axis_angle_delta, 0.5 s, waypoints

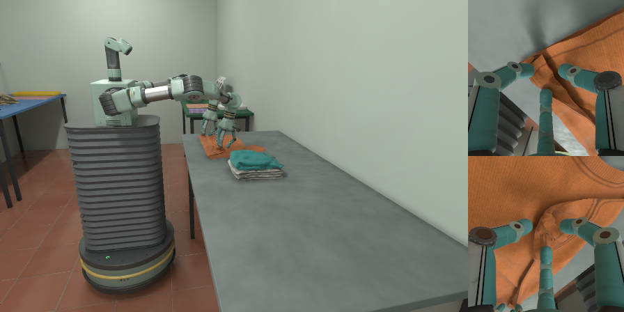R 562 -137 40, -21 -1 -98, -98 -3 21, 40, tips 0 -28 147, 24 14 146, -24 14 147. L 503 154 36, -27 -1 -96, 96 2 -27, 36, tips 0 26 147, 22 -13 147, -22 -13 147. Base. Camera 307 -1566 473, 21 92 -32, 98 -21 2

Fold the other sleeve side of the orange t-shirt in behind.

right position: -1.0 0.0 2.8; rotation: 0.04 -1.00 -0.01 18.0; gripper: 4.2; thumb: 0.0 -0.1 0.0; index: 0.1 0.0 0.0; middle: -0.1 0.0 0.0
left position: 0.1 -0.2 2.8; rotation: 0.01 -1.00 0.00 19.5; gripper: 3.8; thumb: 0.0 0.1 0.0; index: 0.2 -0.2 0.0; middle: -0.1 0.0 0.0
base: 0.0 0.0 0.0
